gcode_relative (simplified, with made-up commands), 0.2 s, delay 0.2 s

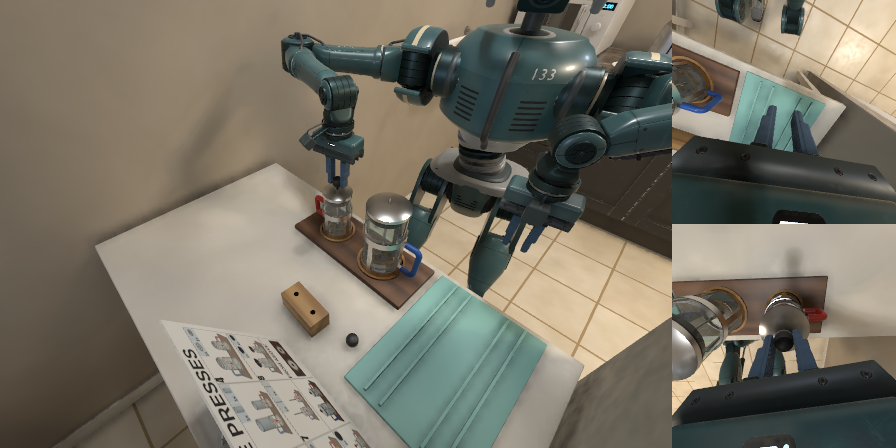R 358 -264 990, 1 0 -100, -2 -100 0, 26. L 348 141 1001, -1 0 -100, 4 100 0, 22. Base. Camera 873 79 1424, -60 -41 -68, -56 83 0

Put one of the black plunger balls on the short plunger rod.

T1 G91 G1 X-0.2 Y0.5 Z-0.1 A0.1 B-0.2 C-25.8 S17.9
